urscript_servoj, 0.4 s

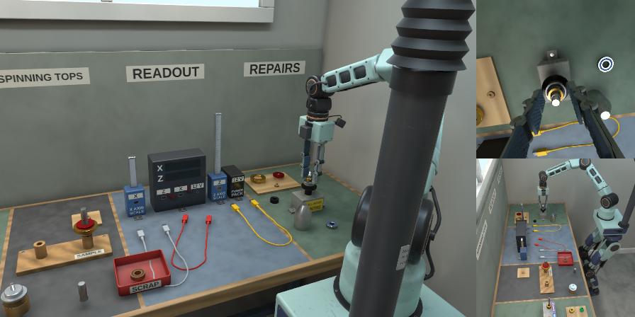R joints 55 50 54 83 138 -68 88, 552 -219 126, 0 0 -100, -99 -11 0, 40. Torso joints 403. Base. Camera -348 456 621, 84 -39 -38, -41 -91 3
servoj([0.9654, 0.8696, 0.9359, 1.4546, 2.4134, -1.1852, 1.5384])
rq_move(181)
set_torso([0.403])
set_base([0.000, 0.000, 0.0000])

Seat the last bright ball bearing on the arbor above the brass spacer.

servoj([1.0790, 0.8119, 1.0655, 1.5026, 2.4100, -1.2592, 1.1440])
rq_move(163)
